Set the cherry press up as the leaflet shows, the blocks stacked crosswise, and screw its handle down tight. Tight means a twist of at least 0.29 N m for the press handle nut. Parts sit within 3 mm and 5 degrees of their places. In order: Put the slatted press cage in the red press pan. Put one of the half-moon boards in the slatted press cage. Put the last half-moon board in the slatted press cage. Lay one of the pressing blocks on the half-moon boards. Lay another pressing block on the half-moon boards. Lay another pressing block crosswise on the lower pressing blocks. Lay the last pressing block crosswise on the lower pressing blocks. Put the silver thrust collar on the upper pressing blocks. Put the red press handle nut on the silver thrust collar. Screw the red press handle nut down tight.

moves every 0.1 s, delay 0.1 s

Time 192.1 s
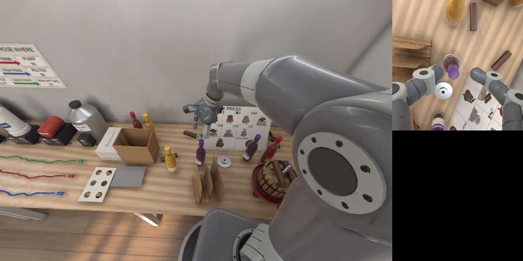C549 R495625358470595502473490596038t500468675i530622659m500529678r470623659e532525266

R451510519501495506500r500502498
R454516519501497505500
R457521518501498504500
R462528515
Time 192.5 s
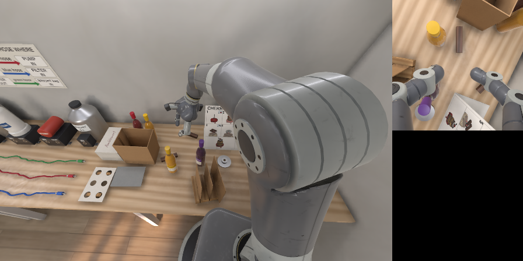C549 R474631366464593500468488594038t500468675i530625657m500529678r470625657e520530277

R469535513
R477543510e476517519
R485548507
R492551504
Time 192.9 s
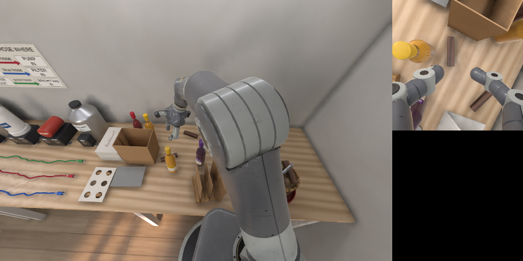C549 R462651370464593500467488594038t500468675i530625657m500529678r470625657e510538286

R499553502
R502555501
R502554501e487520521
R503552501
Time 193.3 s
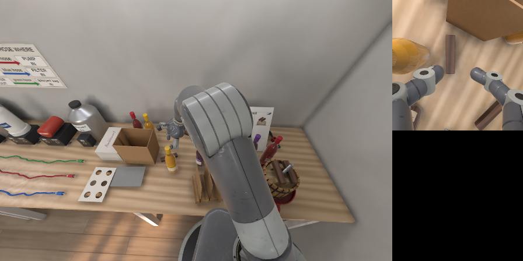C549 R461674370464593500467488594038t500468675i530625657m500529678r470625657e505546295

R503548500
R503540500
R502532501
R501524500
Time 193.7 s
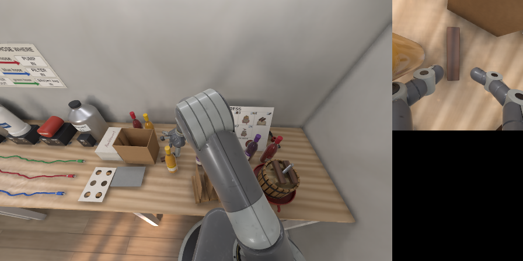C549 R462689370463593500468487594038t500468675i530625657m500529678r470625657e502554303

R502516501
R502508500
hold
hold
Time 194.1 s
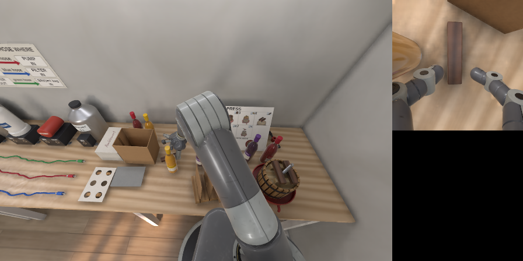C549 R462694370463593500468487594038t500468675i530625657m500529678r470625657e502556306

hold
R500503500500501500500
R500507500
R501511500500501500500
R501513501
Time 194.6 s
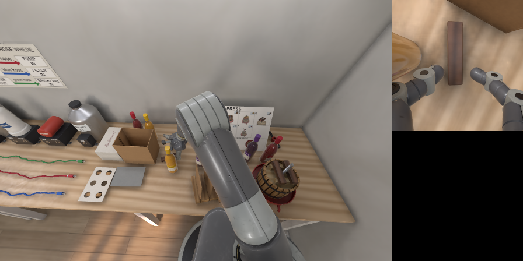C549 R462696370463593501469487594038t500468675i530625657m500529678r470625657e501557307

R501512500
R500512500e495507504
R500509500e495506503
R499506500
